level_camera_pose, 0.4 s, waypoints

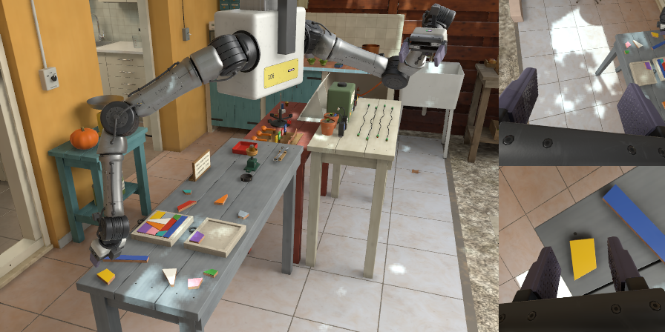R -486 860 1177, -42 85 33, 63 0 78, 56. L 510 259 1338, -50 57 -65, -78 1 62, 94. Base. Camera 1801, 0 42 91, 100 1 0
R379715544458585533563500578056 L628565584450557435422501562094 B500500500

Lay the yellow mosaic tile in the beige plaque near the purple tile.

R377715543460585535567501574056
